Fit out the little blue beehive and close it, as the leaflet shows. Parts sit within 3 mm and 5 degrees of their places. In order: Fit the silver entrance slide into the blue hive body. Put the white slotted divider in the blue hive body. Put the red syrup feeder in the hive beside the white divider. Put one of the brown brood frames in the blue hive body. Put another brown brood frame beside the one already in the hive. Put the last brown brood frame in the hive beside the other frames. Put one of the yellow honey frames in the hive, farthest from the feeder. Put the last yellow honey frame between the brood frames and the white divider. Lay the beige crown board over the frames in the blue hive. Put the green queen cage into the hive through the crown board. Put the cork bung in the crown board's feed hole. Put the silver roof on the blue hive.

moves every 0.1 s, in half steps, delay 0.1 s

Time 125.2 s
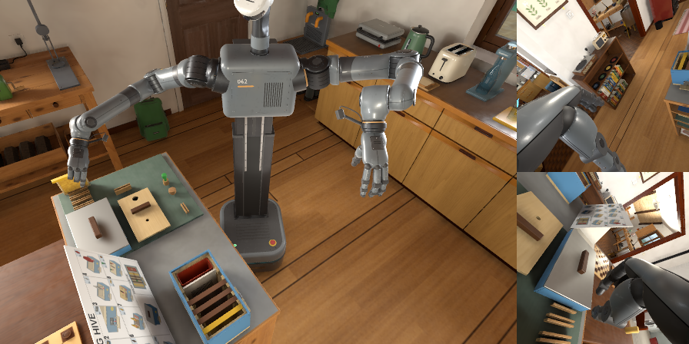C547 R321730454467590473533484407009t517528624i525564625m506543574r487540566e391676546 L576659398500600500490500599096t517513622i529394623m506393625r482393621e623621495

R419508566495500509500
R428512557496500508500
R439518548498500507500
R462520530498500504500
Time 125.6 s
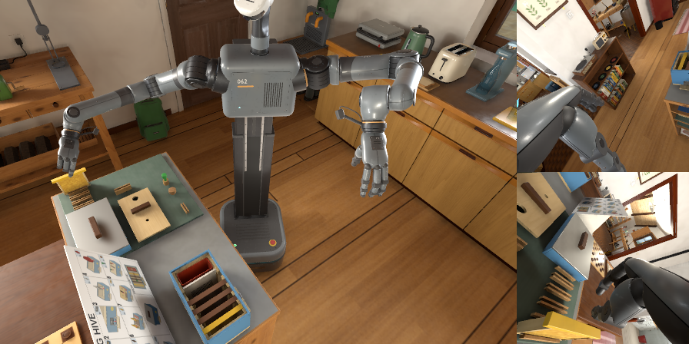C547 R306732466462587470534483407009t517528624i525564625m506543574r487540566e390678542 L576659398500600500490500599096t517513622i529394623m506393625r482393621e623621495

R484518512500500503500
R495510504
hold
hold
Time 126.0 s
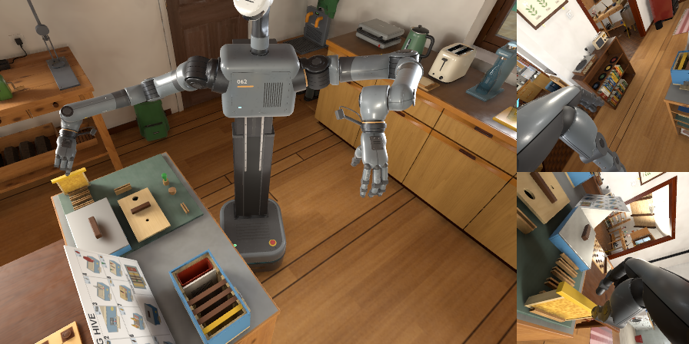C547 R301736470461586469534482408009t517528624i525564625m506543574r487540566e388679538 L576659398500600500490500599096t517513622i529394623m506393625r482393621e623621495

hold
R500502500
R500506500
R500510500500498500500e499498496
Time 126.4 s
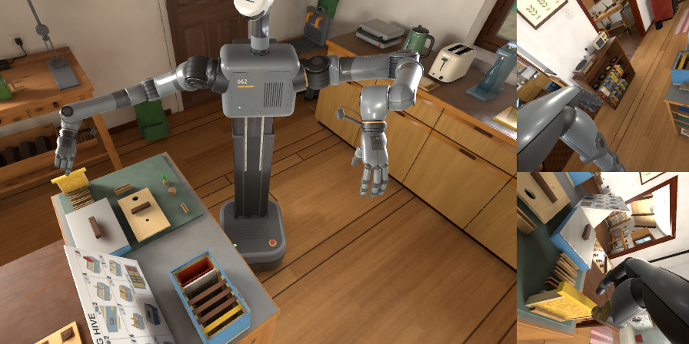C547 R301736470460586469534483408009t517528624i525564625m506543574r487540566e388679538 L576659398500600500490500599096t517513622i529394623m506393625r482393621e623621495

R500510500e495498494
R499508498e498500494
R499510498e499504493
R499512498497500500500e499504493
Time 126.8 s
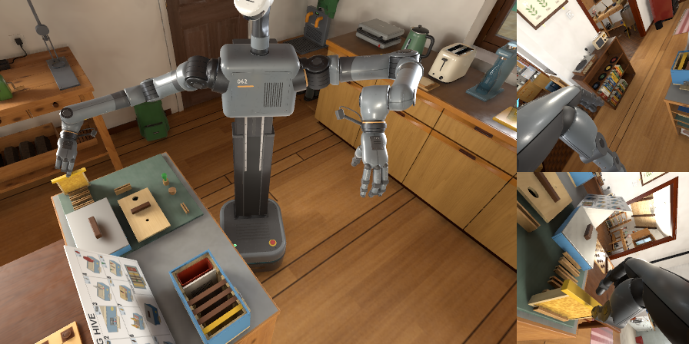C547 R301738470461586469535483408009t517528624i525564625m506543574r487540566e388679537 L576659398500600500490500599096t517513622i529394623m506393625r482393621e623621495

R500512500e499504493
R500510500
R500510500
R501512502
